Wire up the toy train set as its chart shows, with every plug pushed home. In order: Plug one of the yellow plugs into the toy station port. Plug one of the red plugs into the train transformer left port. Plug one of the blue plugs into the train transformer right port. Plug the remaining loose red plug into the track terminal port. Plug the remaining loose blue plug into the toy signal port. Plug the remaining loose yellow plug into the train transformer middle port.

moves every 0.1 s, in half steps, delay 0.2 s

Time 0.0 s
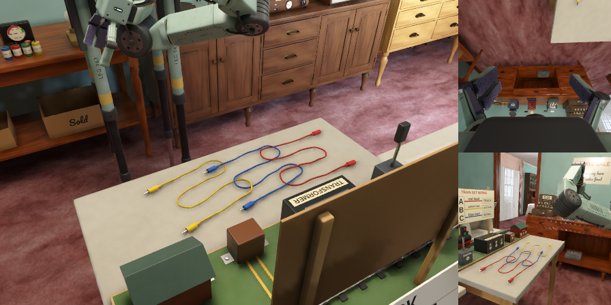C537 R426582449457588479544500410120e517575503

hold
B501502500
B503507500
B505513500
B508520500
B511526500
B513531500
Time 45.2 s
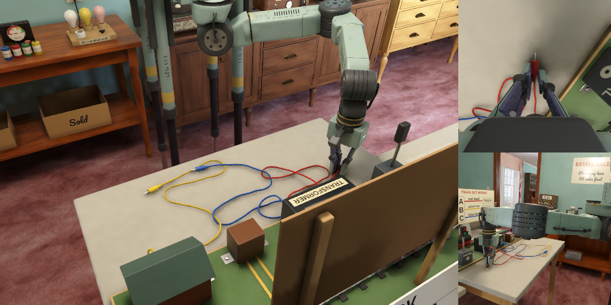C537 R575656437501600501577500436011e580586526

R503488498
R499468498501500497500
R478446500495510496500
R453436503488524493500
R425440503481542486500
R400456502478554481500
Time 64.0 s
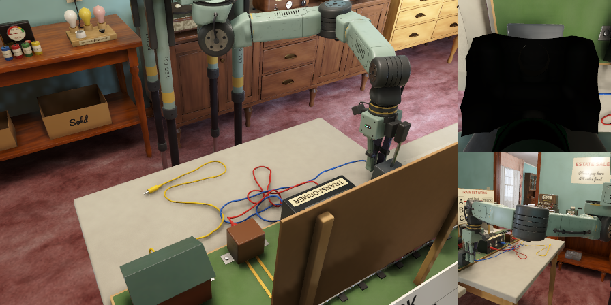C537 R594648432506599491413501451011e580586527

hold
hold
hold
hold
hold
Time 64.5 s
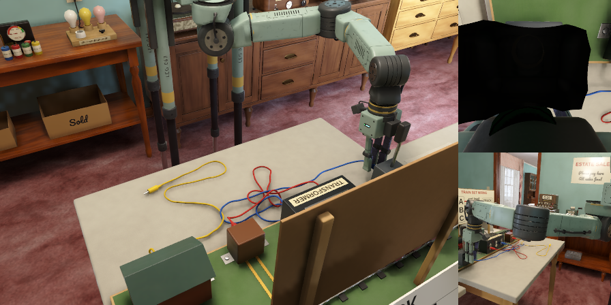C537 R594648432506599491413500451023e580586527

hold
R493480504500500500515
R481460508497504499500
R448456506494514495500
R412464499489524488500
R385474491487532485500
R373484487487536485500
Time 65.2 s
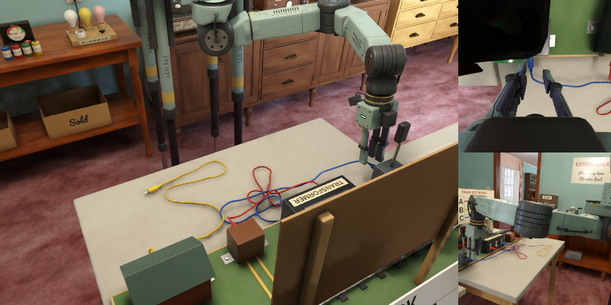C537 R589642433507599488411501455034e580583530

R367490486490538485500
R367494486491538487500
R365494486493540490500
R366496487497538492500e499494445
R368498488499538496500
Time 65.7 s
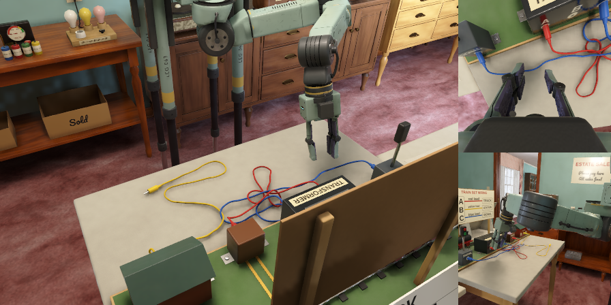C537 R556637430515595474402512485038e579578531

R367500486502538499500
R366500487502538499500
R363502487503540501500
R364504488506540501500
R368508488508538502500
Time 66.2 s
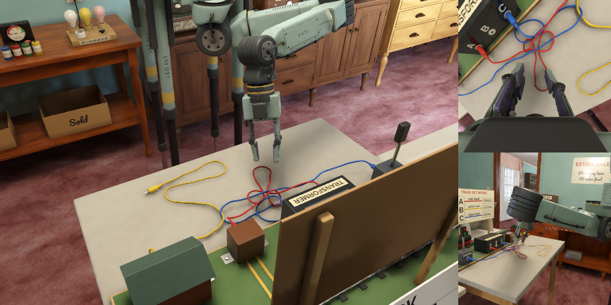C537 R520636427510594469403517519038e576575512

R368512488511538502500
R365514490514540503500
R368518490517540503500
R370520489519538504500
R390518490517532503500
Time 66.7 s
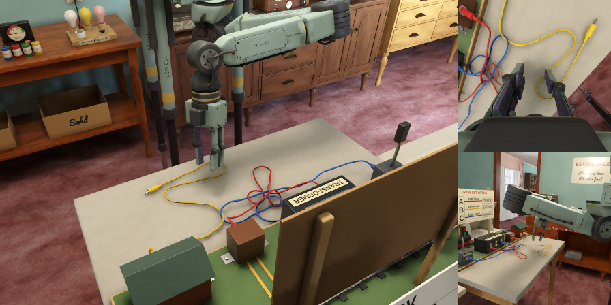C537 R485639424499597475417513554038e565573482

R411516493513526505500
R439510495509518506500
R464506498505512504500
R482504498
R490502500501502502500
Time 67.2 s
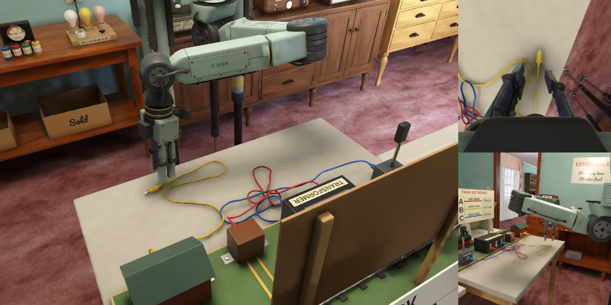C537 R458643422492599491434502575038e547578460

hold
hold
hold
R499518498504500492485
R497538499508500487500
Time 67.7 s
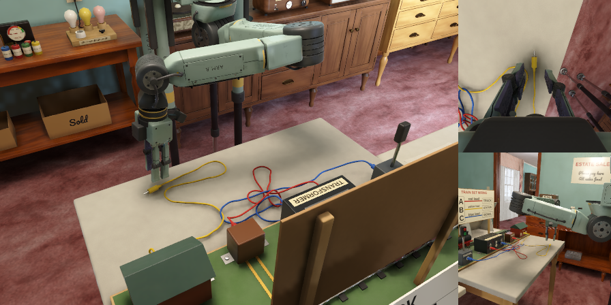C537 R455644422491599492436500577038e545579458

R497548499509500489500
R497548499505500494500
R500538500
R500528500
R500514500500500500500
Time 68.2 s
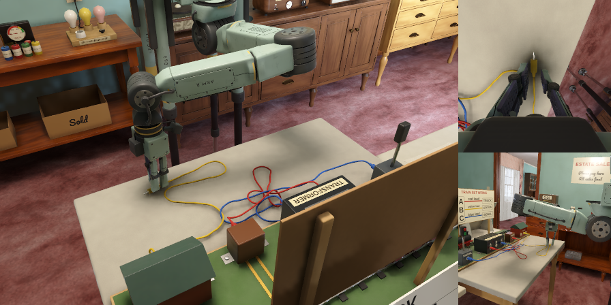C537 R454654422498600498437500577023e540581454

R500510500
R500510500500500500476
hold
hold
hold
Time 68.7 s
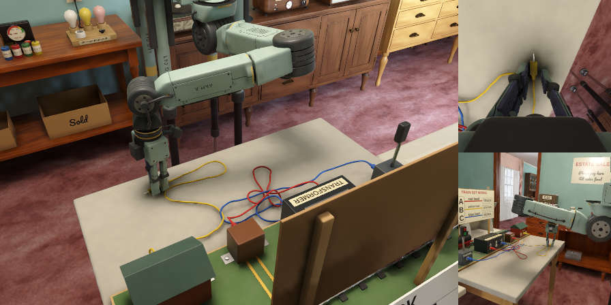C537 R454656422499600497436501577022e539583453

hold
hold
hold
hold
hold
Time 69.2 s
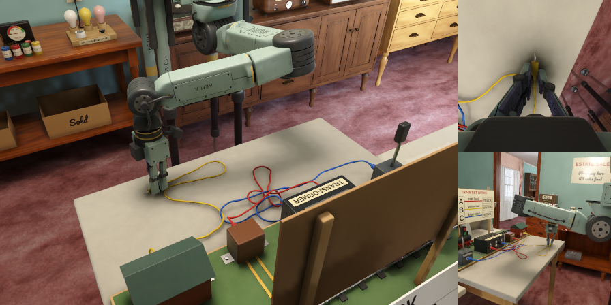C537 R455656422499600497437502577012e539583453

hold
R498488504
R502466503
R522444497494490502500
R544434494485478503500
R575440490475464505500
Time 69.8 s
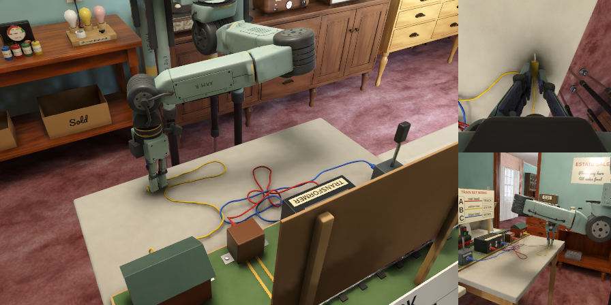C537 R455653422498600498437501577011e540581454

R602450486467454508500e587470593
R618464485470448509500e592488604
R622474485475444510500
R625486485483442511500
R625492485492444510500
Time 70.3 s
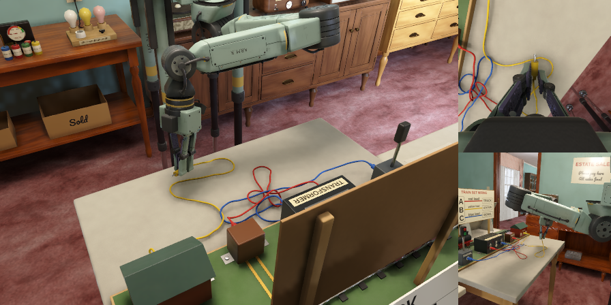C537 R476638419497597474414511550011e559573474

R624498486498444508500
R626504487504442509500
R626510490513444513500
R624512491522444514500
R619518490529446514500
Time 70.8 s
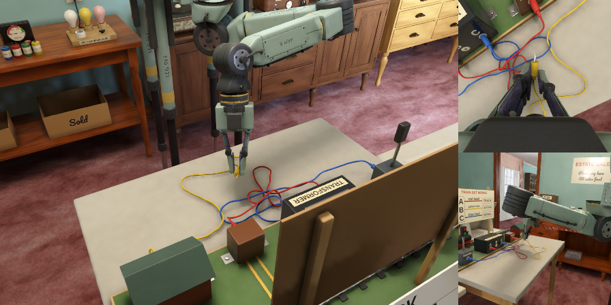C537 R509637415504595468400504499011e572575497

R606522489532452512500
R580528487527464508500
R552532484517478503500
R529528485509490499500
R511520488
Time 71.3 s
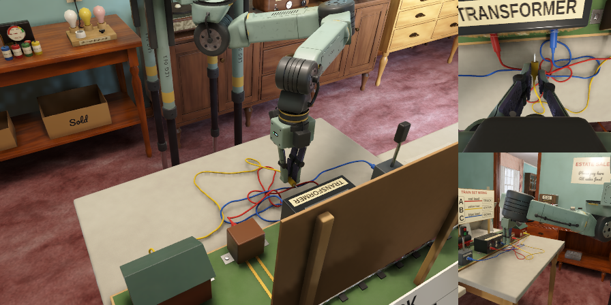C537 R538642412501600494410498456011e574578499

R504514492
hold
R499502498
hold
hold
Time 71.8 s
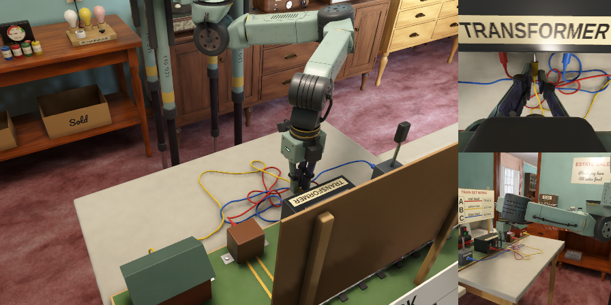C537 R542647410502600498413500451011e573581495

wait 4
R502502496
R507502493
R508502490
R508500490
R507500488
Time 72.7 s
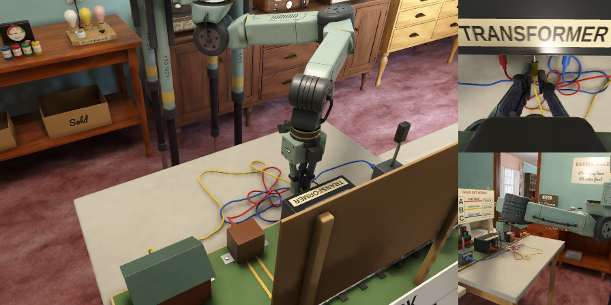C537 R543647409502600498412500452011e573581495

R507500488
hold
hold
hold
hold
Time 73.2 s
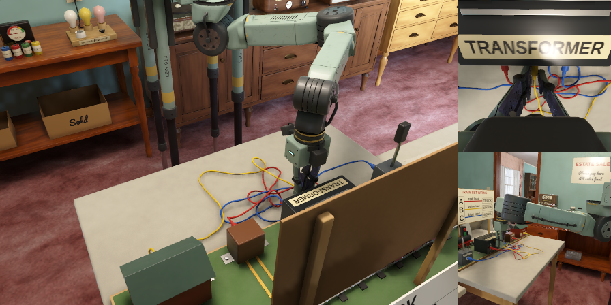C537 R544647407501600498412500452011e572581493

R507500488
R509502482
R511502481
R511502481
hold
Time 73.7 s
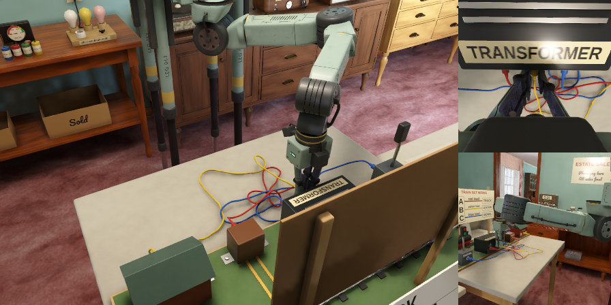C537 R545647405501600499413500452011e572582492

hold
R502502496
R499502503
hold
R499500503
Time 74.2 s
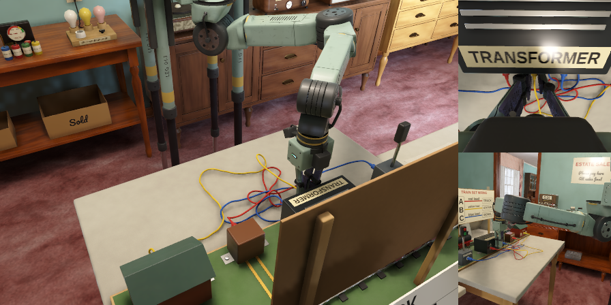C537 R545647405501600498413500451011e572582491

hold
hold
R499500503500500500511
hold
hold
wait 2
